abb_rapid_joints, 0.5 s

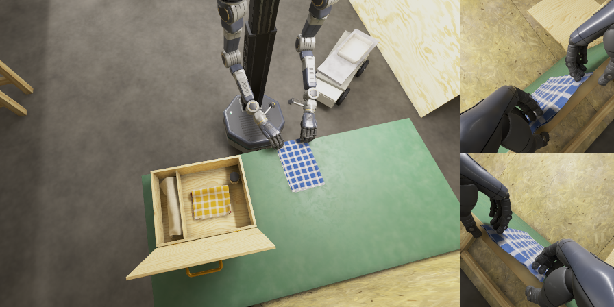R joints -32 1 21 71 95 -14 -100, 538 -56 852, 54 25 -81, 73 34 59, 28, tips 15 25 124, 21 69 126, 4 68 125, -12 69 121, -28 71 109. L joints 23 -2 -31 73 96 -10 -100, 536 81 853, 56 -20 -81, -76 26 -59, 27, tips 15 -26 125, 21 -69 126, 4 -68 125, -13 -67 122, -27 -69 109. Torso joints 709. Base. Camera 1037 -420 2060, -38 8 -92, 21 98 0
T_ROB_R: MoveAbsJ [-31.5,0.8,21.4,70.7,95.1,-14.1,-100.0], vmax, fine, tool0;
T_ROB_R: g_MoveTo 28.4;
T_ROB_R: Set_thumb [15.0,25.5,124.4];
T_ROB_R: Set_index [21.0,69.3,125.9];
T_ROB_R: Set_middle [3.8,68.4,125.3];
T_ROB_R: Set_ring [-12.4,69.3,121.3];
T_ROB_R: Set_little [-27.7,71.2,109.4];
T_ROB_L: MoveAbsJ [22.9,-2.0,-31.2,73.2,96.2,-10.2,-100.4], vmax, fine, tool0;
T_ROB_L: g_MoveTo 27.1;
T_ROB_L: Set_thumb [15.3,-26.4,124.5];
T_ROB_L: Set_index [21.4,-68.9,125.6];
T_ROB_L: Set_middle [3.7,-68.0,124.9];
T_ROB_L: Set_ring [-12.8,-66.7,121.5];
T_ROB_L: Set_little [-27.4,-69.1,109.5];
Set_torso [709.3];
Set_base [0.0,0.0,0.0];

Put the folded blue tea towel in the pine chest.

T_ROB_R: MoveAbsJ [-31.6,0.7,21.4,70.3,99.6,-14.3,-104.3], vmax, fine, tool0;
T_ROB_R: g_MoveTo 20.5;
T_ROB_R: Set_thumb [15.9,33.4,122.4];
T_ROB_R: Set_index [21.0,65.2,124.0];
T_ROB_R: Set_middle [4.5,65.7,124.4];
T_ROB_R: Set_ring [-12.5,63.3,121.3];
T_ROB_R: Set_little [-27.7,65.2,109.4];
T_ROB_L: MoveAbsJ [23.0,-2.0,-31.4,73.0,100.3,-10.2,-104.5], vmax, fine, tool0;
T_ROB_L: g_MoveTo 20.6;
T_ROB_L: Set_thumb [15.2,-32.6,122.6];
T_ROB_L: Set_index [20.4,-64.4,124.6];
T_ROB_L: Set_middle [3.7,-67.6,124.9];
T_ROB_L: Set_ring [-12.8,-62.9,121.7];
T_ROB_L: Set_little [-27.7,-65.3,109.5];
Set_base [0.1,0.0,0.0];
